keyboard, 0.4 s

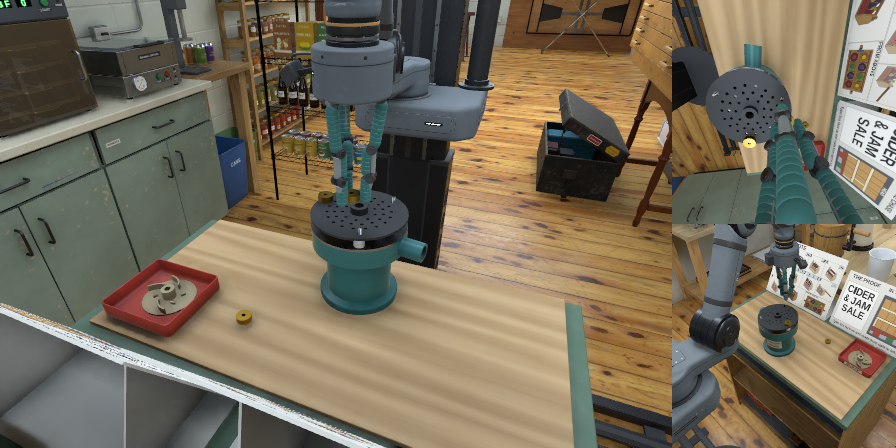R 18 269 525, 0 100 0, 28 0 -96, 24. Base. Camera 1334, -1 52 85, 100 2 0

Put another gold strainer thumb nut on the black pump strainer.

> d12 f4 s3 q24 x9
